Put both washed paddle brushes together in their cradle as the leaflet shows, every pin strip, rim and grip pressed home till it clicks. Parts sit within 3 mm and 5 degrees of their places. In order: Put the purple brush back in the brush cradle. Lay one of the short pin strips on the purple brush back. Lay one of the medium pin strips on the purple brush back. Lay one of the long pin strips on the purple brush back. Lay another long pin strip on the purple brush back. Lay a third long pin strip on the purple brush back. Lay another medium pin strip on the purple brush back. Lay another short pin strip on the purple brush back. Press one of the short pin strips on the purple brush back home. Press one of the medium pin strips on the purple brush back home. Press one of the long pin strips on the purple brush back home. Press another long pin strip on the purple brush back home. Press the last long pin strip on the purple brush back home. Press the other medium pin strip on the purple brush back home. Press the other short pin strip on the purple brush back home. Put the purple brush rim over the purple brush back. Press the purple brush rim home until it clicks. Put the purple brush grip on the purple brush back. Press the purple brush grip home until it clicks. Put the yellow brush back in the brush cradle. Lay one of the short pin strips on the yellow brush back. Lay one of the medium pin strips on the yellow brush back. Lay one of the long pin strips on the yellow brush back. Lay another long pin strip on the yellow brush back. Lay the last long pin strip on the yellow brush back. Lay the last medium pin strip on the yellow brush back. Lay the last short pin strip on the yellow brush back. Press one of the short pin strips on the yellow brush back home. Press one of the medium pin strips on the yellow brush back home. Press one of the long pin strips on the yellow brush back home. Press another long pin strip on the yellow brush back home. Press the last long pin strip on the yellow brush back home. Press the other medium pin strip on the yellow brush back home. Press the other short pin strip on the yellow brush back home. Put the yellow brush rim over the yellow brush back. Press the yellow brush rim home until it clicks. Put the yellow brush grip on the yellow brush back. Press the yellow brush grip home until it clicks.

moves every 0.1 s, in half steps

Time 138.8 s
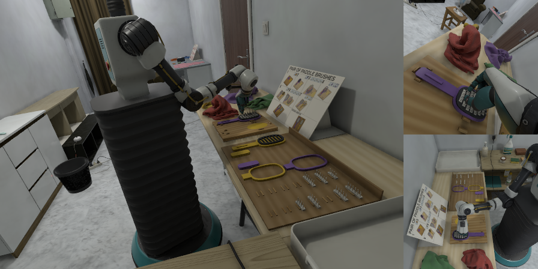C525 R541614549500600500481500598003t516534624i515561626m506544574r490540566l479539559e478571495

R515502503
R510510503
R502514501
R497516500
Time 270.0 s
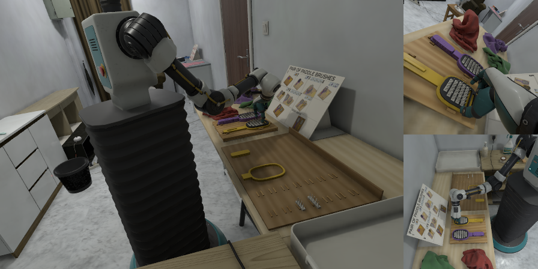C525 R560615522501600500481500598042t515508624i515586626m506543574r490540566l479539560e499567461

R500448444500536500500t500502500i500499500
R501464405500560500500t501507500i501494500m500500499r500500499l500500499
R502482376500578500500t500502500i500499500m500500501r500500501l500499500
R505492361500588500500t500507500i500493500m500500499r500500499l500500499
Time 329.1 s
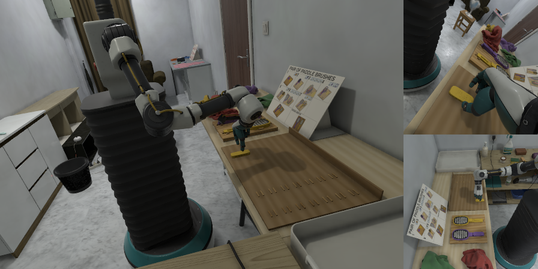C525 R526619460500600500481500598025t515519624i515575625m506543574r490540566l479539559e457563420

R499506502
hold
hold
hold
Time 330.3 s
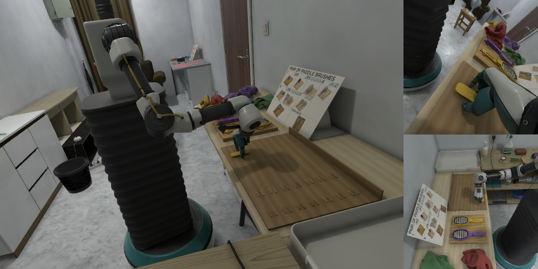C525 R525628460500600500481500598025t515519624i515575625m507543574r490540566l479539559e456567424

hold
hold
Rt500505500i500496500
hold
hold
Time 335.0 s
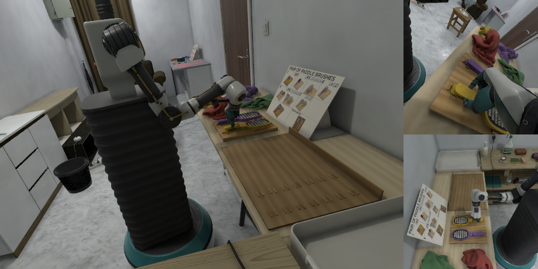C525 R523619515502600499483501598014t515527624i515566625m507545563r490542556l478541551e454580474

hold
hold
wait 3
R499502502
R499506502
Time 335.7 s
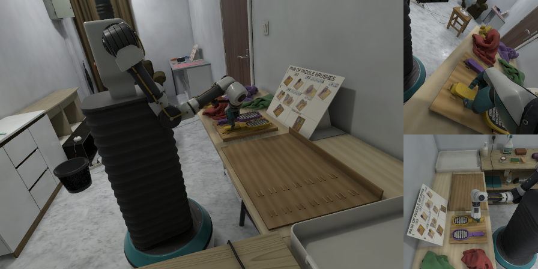C525 R523620515502600499483501598014t515527624i515566625m507545563r490542556l478541551e454580474

R499506502
R499504502
hold
Rt502513497r500501500
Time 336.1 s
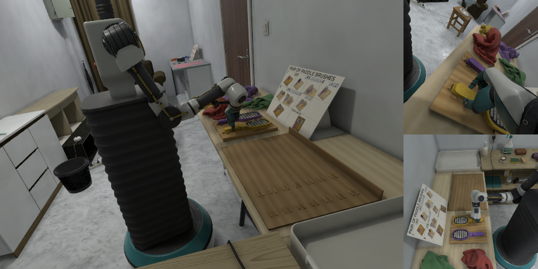C525 R523621515502600499483501598014t515527624i515566625m507545563r490542556l478541551e454580474

hold
hold
R497498500t501507499i501493499
R497500500t499500500i500500501r500499500
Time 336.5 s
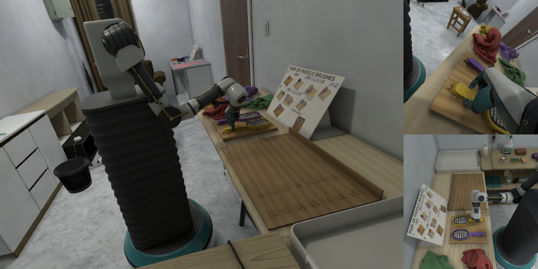C525 R523621515502600499483501598015t516526625i515567625m507545563r490543556l478541551e454580474

Rt500498500i500502500
Rt500496500i500504500
Rt500493500i500506500m500499503r500499502l500499501
Ri500506500m500499506r500498503l501497503
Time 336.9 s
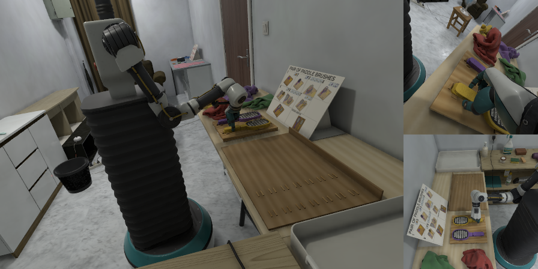C525 R523622515502600499483501598021t515522625i515571625m507545563r490542557l478541551e454580474

Rt500497500i500503500r500499506l501498505
Rm499500506
R499490502m499500506r500500503
R499480502m500499505r500500502l500501503
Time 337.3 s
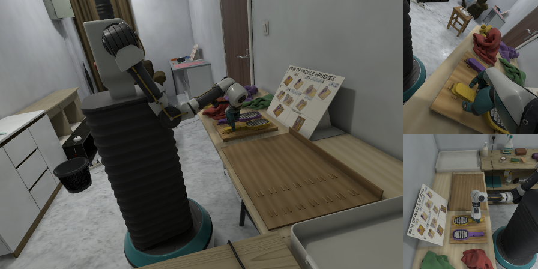C525 R523621515502600499483501598025t515519625i515574625m506544572r490540562l478539556e454580474

R499476502t500506500i500495500r500500504l500500504
R499484502
R497492500i500495500
R497494500t500505500i500495500
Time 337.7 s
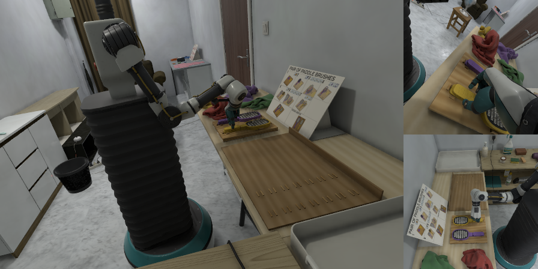C525 R523618515502600499483501598016t515525625i516569625m507543574r490540566l478539560e454580474

R499494502t500504500i500495500
R499494502t500505500i500495500
R499494502t500505500i500495500
R499494502t499505500i500495500
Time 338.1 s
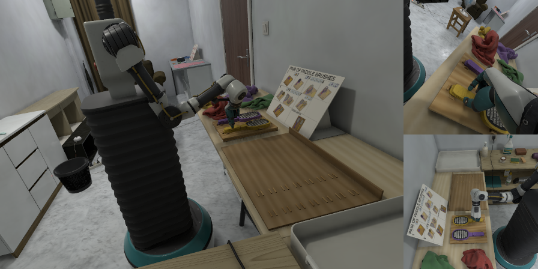C525 R523618515502600499483501598008t516530625i516564626m507543574r490540566l478539560e454580474

R499494502t499505500i500494500
R499494502t499505500i500494500
R499494502502498501500t500505500i501494500
Rt500505500i501494500
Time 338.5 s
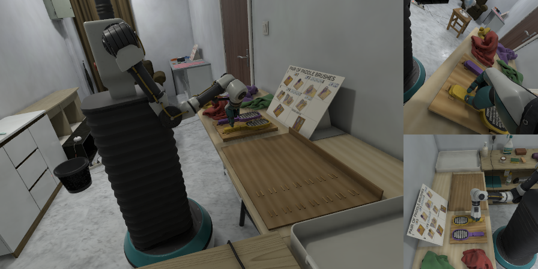C525 R523617516501600500482500598000t515537625i516556626m507543574r490540566l478539560e455580474

R500498500500498503500t500505500i501494500
R500500500t500505500
R500502500500498500500t500498500i499503500
R497506500i499506500
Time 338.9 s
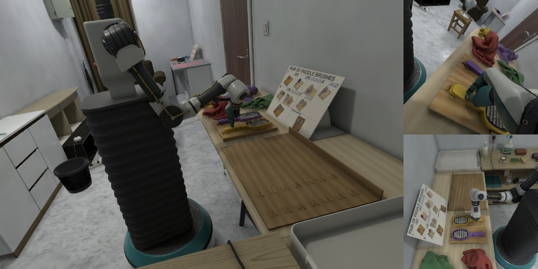C525 R524618515500600500481500598000t515539625i517552626m507543574r490540566l478539560e456580474

R497512500i499505500
R497518500i499505500
R497524500i499505500
R497530500i499507499
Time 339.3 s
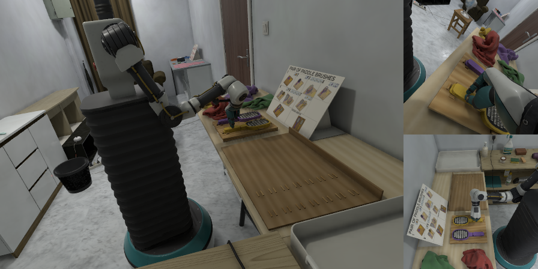C525 R524619515501600500481500598000t515537624i516552626m507543574r490540566l478539560e456579474

R497532500t500499500i499508498
R497536500i499511498
R497528500i499509500
R494516501t499503499i500499500
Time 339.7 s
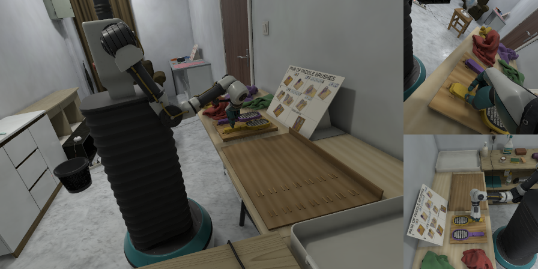C525 R524619515502600500481501598000t516539623i516561624m507543574r490540566l478539560e456579474

R493504503t500513496i502485497m500500498r500500497l501500498
R493492503t502522491i504476492m500500497
R496484502t503524489i505476490m500500497r500500497l501500497
R499474502m500500497r500500497l501500497
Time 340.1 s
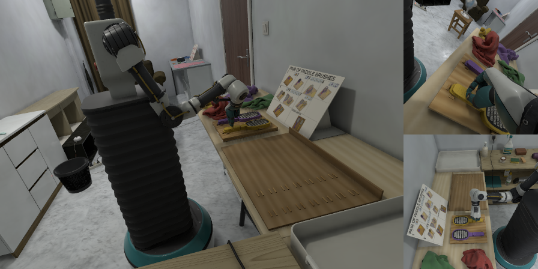C525 R524617515500600500481500598000t515544622i517553623m507543571r490540563l479539557e456580474

R497478500t502517492i502483492m500500497r500500497
Rt501497501i500503501m499500504r500500503l500500503
Rt501504498i500495498m500500502r500500502l500500502
R499498502t500493502i499504502m500500504r500500502
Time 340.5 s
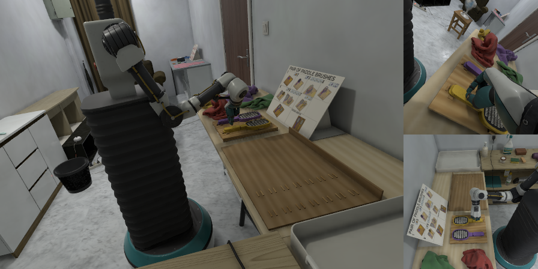C525 R523616515500600500481500598000t515543622i517554624m506543572r490540564l479539558e456579474

Ri499503502r500500502l500500502
hold
hold
R499502502
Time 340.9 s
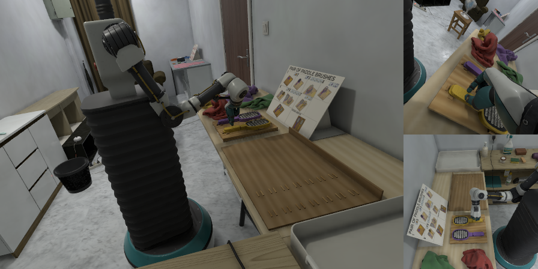C525 R523616515500600500481500598000t515537624i516557626m506543574r490540566l479539560e456579474

R499508502
R499508502
R497506500
R497506500
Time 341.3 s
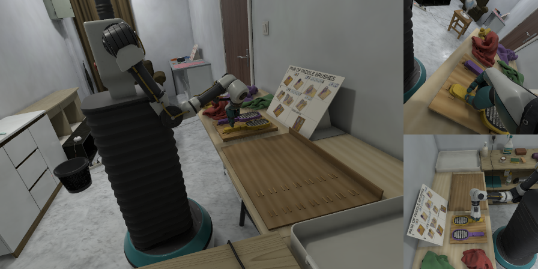C525 R523617515500600500481500598000t515537624i516557626m506543574r490540566l479539560e456580474

R497510500
R499518502
R499522502
R498530499i499501500
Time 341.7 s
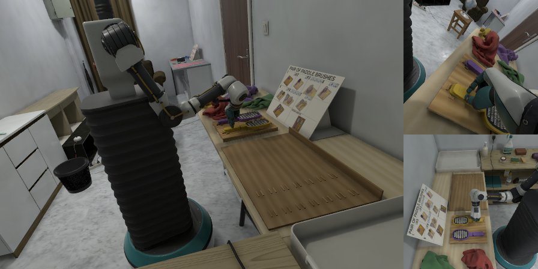C525 R523619516501600501481499598000t515537624i517555625m506543574r490540566l479539560e456579474

R497536498i499502500
R498538496
R500536497
R500524497t500500501i499502501
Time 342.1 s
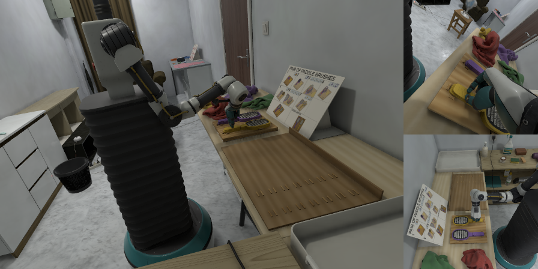C525 R523619516501600501480500598000t515537624i516556625m506543574r490540566l479539560e456579474

R498512499
R498500499i499503501
R498490499
R497482500
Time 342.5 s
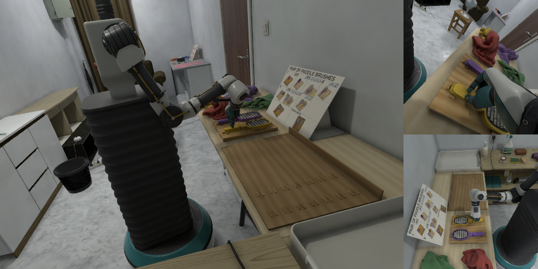C525 R524618515500600500481500598000t515537625i516558626m506543574r490540566l479539560e456580474

R497476500i499500500
R496482502i500499500
hold
Ri500499500
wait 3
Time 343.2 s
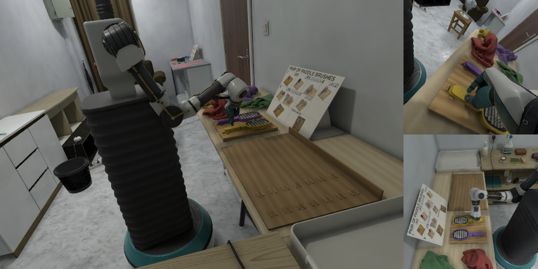C525 R523616515500600500481500598000t515537625i516557626m506543574r490540566l479539560e456579474

R499482502t500495500i499505500
R498466499t500483500i499516500
R505446489500502500500t500473500i499526500
R513436475500506500500
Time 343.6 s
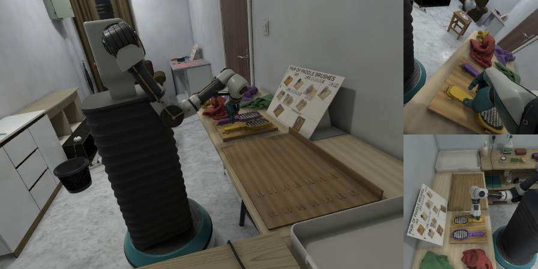C525 R524610514500600500481500598020t515522625i515572626m506543574r490540566l479539560e457579473

R532438444500512500500
R548452414500518500500
R561470393500520500500
R566484385500522500500
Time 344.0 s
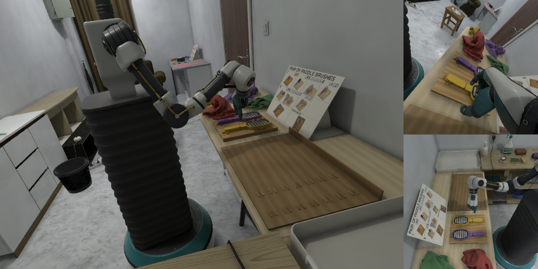C525 R533600499501600500492500600039t515509625i515584626m506543574r490540566l479539560e465574455

R565494387500524500500
R562496392500522500500
R554496403500520500500
R545496419500516500500
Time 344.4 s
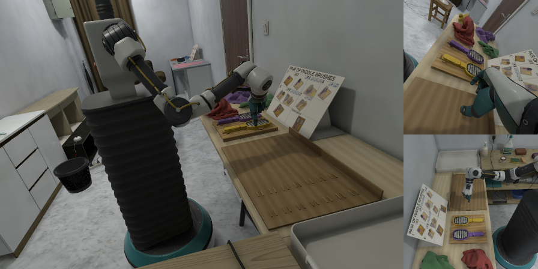C525 R547600476500600500508500600039t515509625i515584626m506543574r490540566l479539560e472565436

R533498440498512499500
R523498457498510499500
R516496474
R509496484500504500500
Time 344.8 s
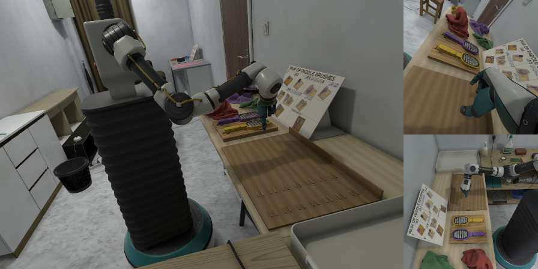C525 R553600466500600500515500599039t515509625i515584626m506543574r490540566l479539560e474561432

R502496494
hold
hold
hold
